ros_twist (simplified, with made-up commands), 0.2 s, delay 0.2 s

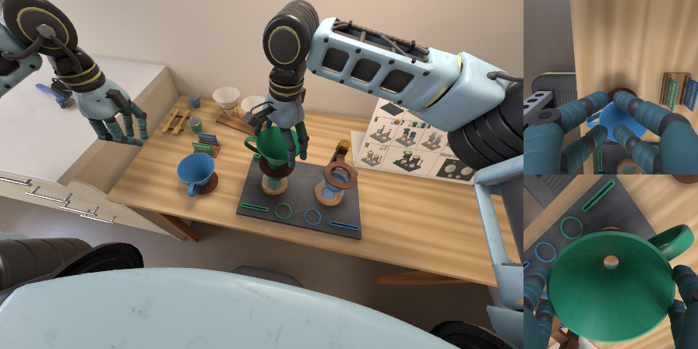R 429 35 1007, 0 0 -100, 64 77 -1, 112, tips 19 -64 132, 19 64 132, -19 64 132, -19 -64 132. L 364 380 1021, 0 0 -100, 100 -1 0, 3, tips 19 10 131, 19 -10 131, -19 -11 131, -19 10 131. Base. Head 12 57. Camera 121 16 1341, 53 11 -84, 20 -98 0

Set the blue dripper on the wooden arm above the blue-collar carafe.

right_twist: {linear: {x: 0.002, y: -0.001, z: 0.074}, angular: {x: 0.00, y: 0.00, z: 0.00}}
right_gripper: {position: 0.111}
right_thumb: {thumb_x: 0.000, thumb_y: 0.000, thumb_z: 0.000}
right_index: {index_x: 0.000, index_y: 0.000, index_z: 0.000}
right_middle: {middle_x: 0.000, middle_y: 0.000, middle_z: 0.000}
right_ring: {ring_x: 0.000, ring_y: 0.000, ring_z: 0.000}
left_twist: {linear: {x: 0.000, y: 0.000, z: 0.000}, angular: {x: 0.00, y: 0.00, z: 0.00}}
left_gripper: {position: 0.003}
left_thumb: {thumb_x: 0.000, thumb_y: 0.000, thumb_z: 0.000}
left_index: {index_x: 0.000, index_y: 0.000, index_z: 0.000}
left_middle: {middle_x: 0.000, middle_y: 0.000, middle_z: 0.000}
left_ring: {ring_x: 0.000, ring_y: 0.000, ring_z: 0.000}
cmd_vel: {linear: {x: 0.000, y: 0.000}, angular: {z: 0.00}}
head: {pan: 0.00, tilt: 0.00}
